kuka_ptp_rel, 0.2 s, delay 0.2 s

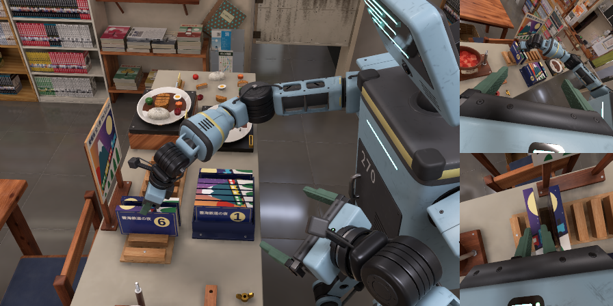R joints 89 16 -90 58 -119 65 55, 671 -146 134, 43 -5 -90, -12 -99 0, 19. L joints 57 78 -14 133 -65 55 20, 361 215 478, 45 -79 -42, -68 -60 41, 110. Torso joints 505. Base. Camera 506 628 977, -7 -76 -64, -100 8 2

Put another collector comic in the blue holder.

R: PTP_REL {A1 3.66, A2 2.48, A3 1.19, A4 4.77, A5 1.92, A6 4.30, A7 0.54}
R: GRIP(0.3)
L: PTP_REL {A1 0.18, A2 -0.13, A3 -0.11, A4 0.03, A5 -0.14, A6 0.09, A7 0.16}
